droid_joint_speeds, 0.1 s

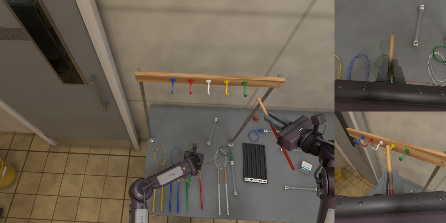R joints 165 29 -114 47 -76 47 -83, 534 -231 839, 76 47 -44, 52 -85 -1, 9. L joints 92 5 -111 73 -49 -25 -36, 644 -61 131, 61 -13 -78, -21 -98 0, 9. Torso joints 714. Base. Camera 215 118 1533, 45 -2 -89, -3 -100 0

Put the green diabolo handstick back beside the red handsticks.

[0.00, -0.04, -0.04, -0.07, -0.01, 0.05, -0.03, 1.00, 0.03, -0.07, -0.24, 0.40, -0.09, -0.11, 0.56, 1.00, -0.008, 0.000, 0.000, 0.00]
